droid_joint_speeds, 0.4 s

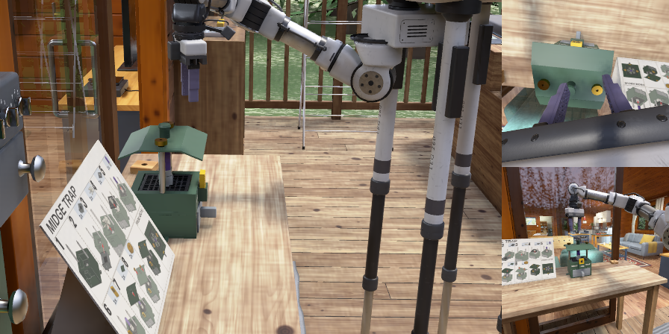R joints 31 115 -80 85 -66 102 55, 745 144 1131, 1 0 -100, -7 100 0, 50. Torso joints 628. Base. Camera 1023 1637 1504, -25 -91 -34, -96 27 1

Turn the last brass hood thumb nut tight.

done
